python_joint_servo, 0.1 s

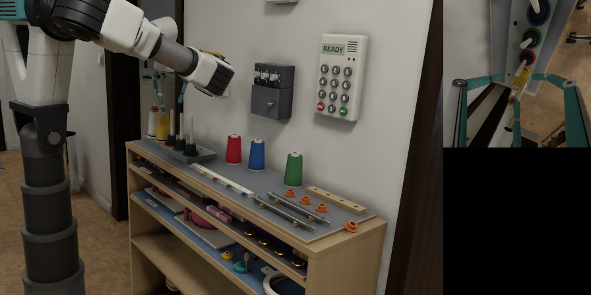R joints 65 11 -72 105 52 -90 -65, 576 163 198, 29 27 -92, -84 53 -11, 78, tips 0 -46 199, 39 23 199, -39 22 200. Torso joints 437. Base. Camera -459 -1007 477, 73 63 -28, 66 -75 3
arm.servo_j([1.142, 0.189, -1.260, 1.827, 0.913, -1.576, -1.139])
arm.gripper.move(0.078)
arm.move_thumb(0.000, -0.046, 0.199)
arm.move_index(0.039, 0.023, 0.199)
arm.move_middle(-0.039, 0.022, 0.200)
torso.move(0.437)
base.move(0.000, 0.000, 0.000)

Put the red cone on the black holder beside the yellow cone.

arm.servo_j([1.126, 0.251, -1.212, 1.893, 0.926, -1.676, -0.964])
arm.gripper.move(0.079)
arm.move_middle(-0.040, 0.022, 0.200)
